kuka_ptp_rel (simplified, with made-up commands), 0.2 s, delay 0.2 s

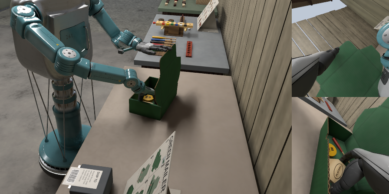R joints 73 15 -90 54 90 -36 -26, 597 -42 16, 1 1 -100, 55 84 1, 88, tips 15 -4 124, 21 98 125, 4 100 125. L joints 40 14 -45 107 -17 -56 46, 602 34 224, 66 -14 -74, -72 16 -68, 33, tips 56 -104 74, 27 -147 92, 4 -157 97. Torso joints 308. Base. Camera 1067 -1066 777, -36 77 -53, 90 44 3

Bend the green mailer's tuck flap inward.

R: PTP_REL {A1 -0.10, A2 -0.26, A3 0.16, A4 -0.57, A5 0.28, A6 -0.10, A7 -0.51}
R: GRIP(86.6)
R: SET_middle({middle_x -0.1, middle_y -0.9, middle_z 1.1})
L: PTP_REL {A1 -5.08, A2 -0.45, A3 -0.11, A4 -1.36, A5 -10.74, A6 5.61, A7 6.59}
L: GRIP(21.7)
L: SET_index({index_x 0.5, index_y 0.9, index_z 1.3})
L: SET_middle({middle_x -0.2, middle_y 3.2, middle_z 3.6})
